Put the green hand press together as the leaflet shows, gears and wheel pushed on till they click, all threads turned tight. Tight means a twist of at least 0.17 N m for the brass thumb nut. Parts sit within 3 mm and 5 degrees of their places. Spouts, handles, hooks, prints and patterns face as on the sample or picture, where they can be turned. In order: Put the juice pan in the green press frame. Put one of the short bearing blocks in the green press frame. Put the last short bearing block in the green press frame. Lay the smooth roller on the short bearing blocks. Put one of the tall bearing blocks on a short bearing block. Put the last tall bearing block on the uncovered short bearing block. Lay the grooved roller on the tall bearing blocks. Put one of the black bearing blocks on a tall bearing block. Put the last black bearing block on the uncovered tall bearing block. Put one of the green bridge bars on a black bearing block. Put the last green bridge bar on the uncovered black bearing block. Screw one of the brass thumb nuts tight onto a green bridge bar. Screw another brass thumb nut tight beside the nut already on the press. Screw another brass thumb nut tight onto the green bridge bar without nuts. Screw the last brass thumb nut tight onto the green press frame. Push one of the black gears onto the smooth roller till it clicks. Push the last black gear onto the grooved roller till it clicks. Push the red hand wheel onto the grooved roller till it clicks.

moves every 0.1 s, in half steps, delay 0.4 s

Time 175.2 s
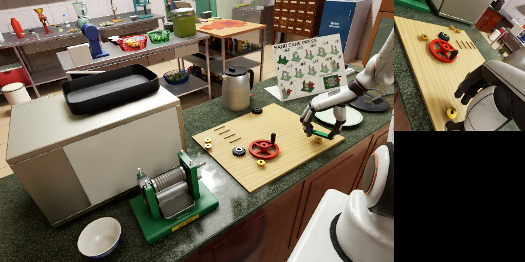C534 R606641442500600500408500539049t522529677i530602678m506598678r483598673l461605655e604508366

R499510498m500499500l500499500
R497524499502500499500
R497532499m500501500
R497530499
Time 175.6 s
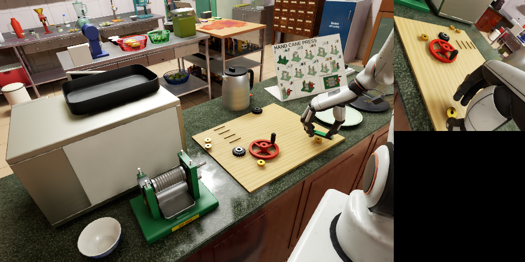C534 R606641442500600500408500539037t522537677i529595678m506595678r483595673l461599655e604508366

R500518500
R499506498
hold
Rt499500500
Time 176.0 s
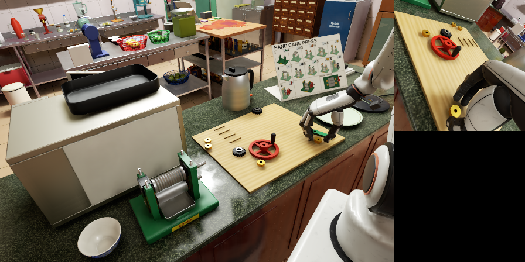C534 R606647442500600500408500539036t522538677i529595678m506595678r483595673l461599655e605510369

Rt499502500i500498500m500498500r500498500l500498500
Rt499505500i500495500m500495500r500495500l500495500
Rm500495500r500495500l500495500
Rt500506500i500494500m500495500r500495500l500495500
Rt500507500i500495500m500495500r500495500l500495500
Rt500507499i500494500m500495500r500495500l500495500
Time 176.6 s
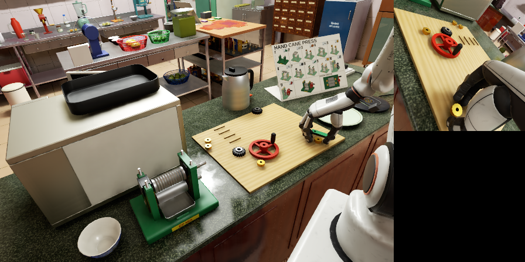C534 R606648443500600500408500539035t522538677i529594678m506594678r483594673l461597655e605511370

Rt500509499i500494500m500495500r500495500l500495500
Rt500509499i500494500m500495500r500495500l500495500
Rt500504499i500499499m500495500r500495500l501495500
Rt500507498i500496498m500499499r500495500l501494500
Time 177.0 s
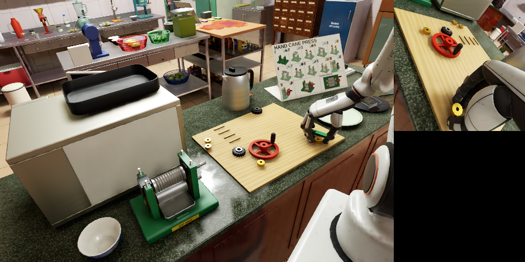C534 R607648442501600500408501539026t522540678i529588678m506588678r483588673l460591655e605510370

Rt500511497i500495498
Rt501515496i500493498m500499498
Rm500498499
Rm500497499
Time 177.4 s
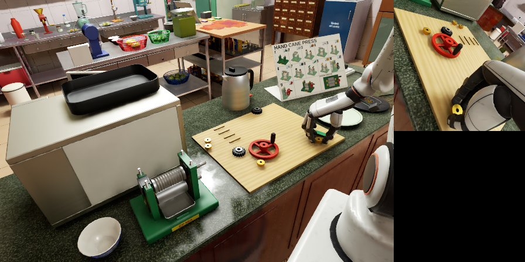C534 R606648442501600500408501539020t522542678i530584679m506583679r483581673l461584655e605510370

hold
hold
R494478499
R484460498
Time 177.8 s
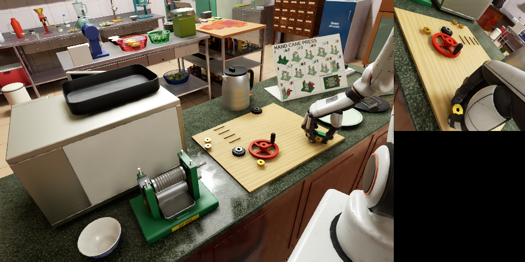C534 R607648442501600500408501539018t521544677i530583678m505584678r483578673l461580655e605510370

R453468502
R425494502
R432516502
R455522501501500502500
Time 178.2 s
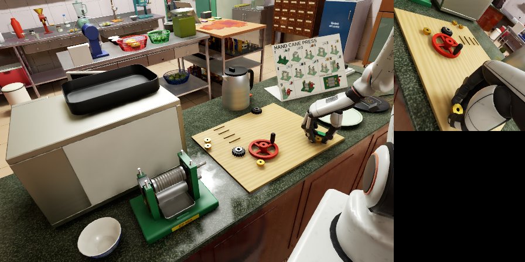C534 R606647442500600500408500539017t522545677i530583678m505584678r483578673l461580655e605510369

R480516499
hold
hold
hold
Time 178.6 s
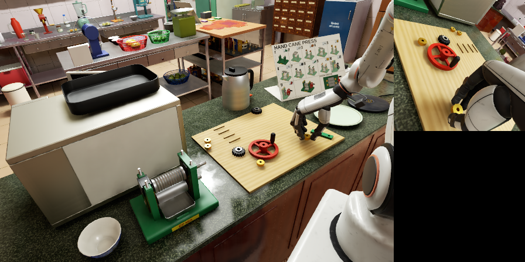C534 R594644443501600500408501539017t522545677i530584678m505584678r483578673l461580655e599507368

Rt501511497m501496498
hold
hold
R502500499
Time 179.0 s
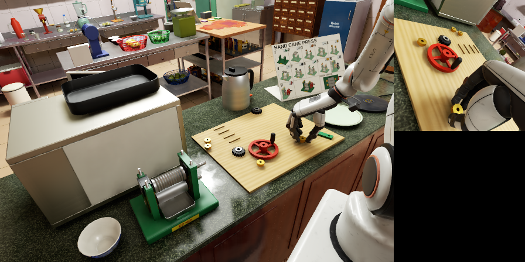C534 R591647443500600501408500539017t522545677i530584678m505584678r483578673l461580655e598508369

hold
hold
hold
hold
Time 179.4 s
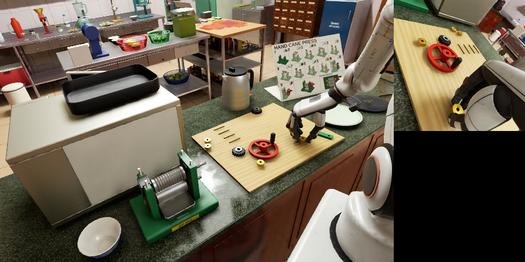C534 R591647443500600501408499539018t522545677i530583678m506584678r483578673l461580655e599508369

R499500498
R499504498
R499508498502500499500
R499506498
R499504498
R499498498
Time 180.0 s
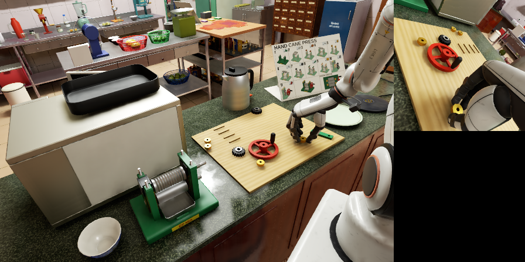C534 R592647444500600501408499539018t522545677i530583678m506584678r483578673l461580655e599508369

hold
hold
hold
hold
hold
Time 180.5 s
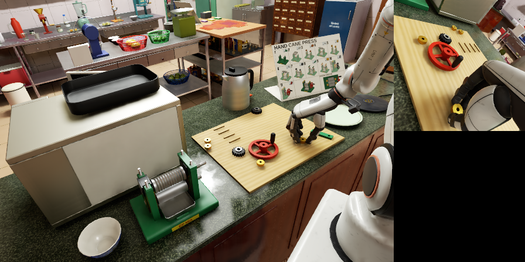C534 R592648444500600501408500539017t522545677i530584678m506584678r483578673l461580655e599508369

Rt500506499i499496499m500497499
Rt500501500i500499500m500499500
Rt500499500i500501500m500501500r500501500l500501500
Rt500499500i500501500m500502500r500502500l500502500
Rt500498500i500502500m500503500r500503500l500503500
Rt500497500i500503500m500503500r500503500l500503500
Rt500495499i500507499m500506499r500509500l500509500
Rm500505500r500511500l500510500
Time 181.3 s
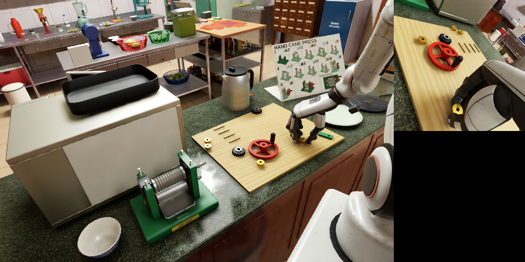C534 R592648444500600501408500539020t522544677i530585679m506585678r483578673l461580655e599508369

Rt500499500m500503500r500510500l500510500
Rt500502500
hold
hold
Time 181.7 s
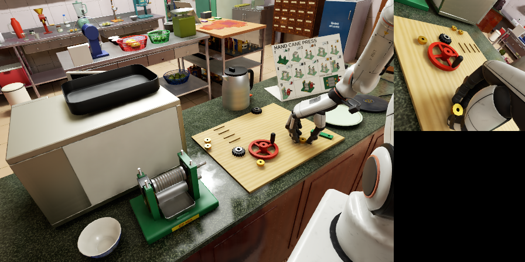C534 R592648444500600501408500539030t521540676i530590678m506591678r483586673l461588655e599508369

R499478498
R499460498
R499466498
hold
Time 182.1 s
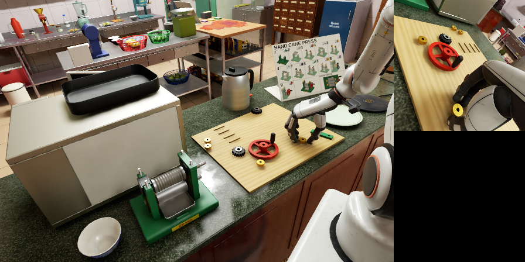C534 R592648444500600501408500539030t522541676i530593678m506592678r483593673l461595655e599508369

hold
hold
hold
Rt500494502i499508503m500495497r500498499
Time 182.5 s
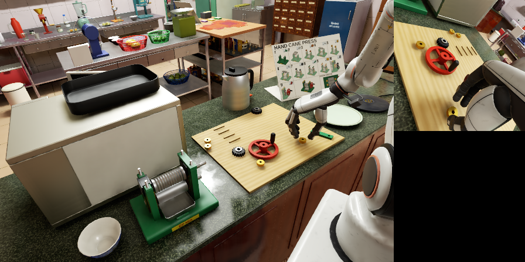C534 R592643443500600501408500539030t522541676i530593678m506592678r483593673l461596655e598506366

Rt499477503i497526504m501478480r501484489l502493498
Rt500459502i494543501m502471455r502467465l507472483
Rt500455498i492542496m503479440r503466437l510459455
Rt501468495i495527494r502483442l506472442
Rm501499481r501498468l501492457
Rm500500493r500503487l500502477
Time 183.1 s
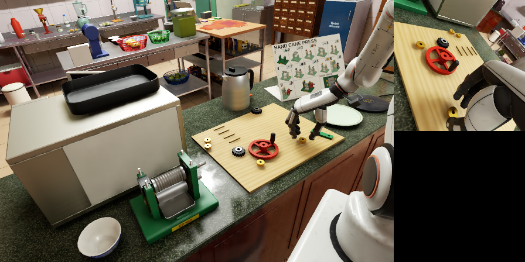C534 R592643444500600501408500539040t521532678i529605681m506582670r483587669l462594655e598506366

Rm500501495l501500495
Rr500501496l501500497
Rr500501498l500500498
R500494500500502500500t499510502i499497501l500501497
